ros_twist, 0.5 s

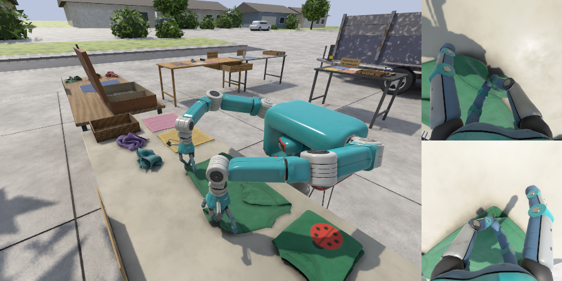R 585 -228 48, 0 0 -100, -99 -13 0, 0, tips 0 -5 125, 75 0 122, 0 6 124, -75 0 122. L 612 134 50, -1 0 -100, 95 30 -1, 0, tips 0 5 125, 79 0 120, 0 -8 124, -76 0 122. Base. Camera 861 562 640, -40 -78 -49, -89 46 -1

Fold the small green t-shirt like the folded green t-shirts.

right_twist: {linear: {x: -0.004, y: -0.001, z: 0.011}, angular: {x: 0.02, y: -0.17, z: 0.00}}
right_gripper: {position: 0.000}
right_thumb: {thumb_x: 0.000, thumb_y: 0.000, thumb_z: 0.000}
right_index: {index_x: 0.000, index_y: 0.000, index_z: 0.000}
right_middle: {middle_x: 0.000, middle_y: 0.000, middle_z: 0.000}
right_ring: {ring_x: 0.000, ring_y: 0.000, ring_z: 0.000}
left_twist: {linear: {x: -0.026, y: -0.002, z: 0.034}, angular: {x: 0.02, y: -0.09, z: -0.02}}
left_gripper: {position: 0.000}
left_thumb: {thumb_x: 0.000, thumb_y: 0.000, thumb_z: 0.000}
left_index: {index_x: -0.002, index_y: 0.000, index_z: 0.001}
left_middle: {middle_x: 0.000, middle_y: 0.000, middle_z: 0.000}
left_ring: {ring_x: 0.000, ring_y: 0.000, ring_z: 0.000}
cmd_vel: {linear: {x: 0.000, y: 0.000}, angular: {z: 0.000}}
